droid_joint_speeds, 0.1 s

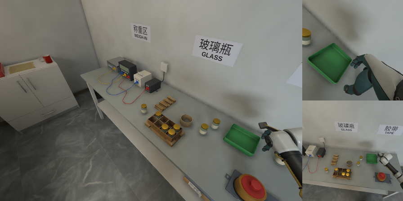R joints 8 50 92 28 -67 37, 469 -554 126, 0 0 -100, 84 -54 0, 61, tips 15 9 125, 24 85 125, 7 85 125, -10 40 66, -21 39 59. Torso joints 374. Base. Camera 87 0 705, 76 6 -65, 7 -100 -1

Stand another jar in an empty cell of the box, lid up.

[0.14, 0.18, -0.61, -0.03, 0.10, 0.40, 0.36, 0.000, 0.000, 0.000, 0.000, 0.000, 0.000, 0.000, 0.000, 0.000, 0.000, 0.000, 0.000, 0.000, 0.000, 0.000, 0.000, 0.000, 0.000, 0.00]
